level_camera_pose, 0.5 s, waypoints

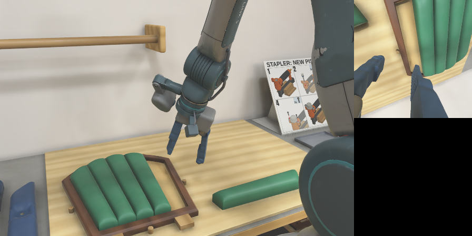R -8 331 694, -29 90 32, -93 -34 14, 64. Base. Camera 446, 0 34 94, 100 0 0
R498583423471590532407466514064 B500500500

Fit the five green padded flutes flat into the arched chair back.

R533585422513586548424478561064
